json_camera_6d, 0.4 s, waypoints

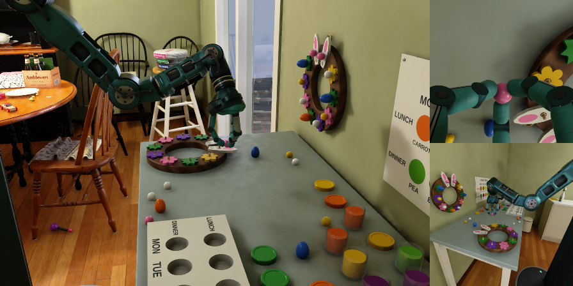R 38 -4 1149, 3 93 37, -52 -30 80, 14, tips 0 -14 151, 14 8 151, -14 8 151. Base. Camera 521, -2 -93 -37
{"arm": {"position": [0.038, -0.004, 1.149], "rotation": [-0.855, 0.210, -0.474, -0.517, -0.302, 0.801], "gripper": 0.014, "thumb": [0.000, -0.014, 0.151], "index": [0.014, 0.008, 0.151], "middle": [-0.014, 0.008, 0.151]}, "base": [0.000, 0.000, 0.000]}

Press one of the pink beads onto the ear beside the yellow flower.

{"arm": {"position": [0.019, -0.031, 1.244], "rotation": [-0.799, 0.235, -0.553, -0.601, -0.283, 0.748], "gripper": 0.018, "thumb": [0.000, 0.011, 0.134], "index": [-0.018, -0.010, 0.127], "middle": [0.018, -0.011, 0.126]}, "base": [0.000, 0.000, 0.000]}
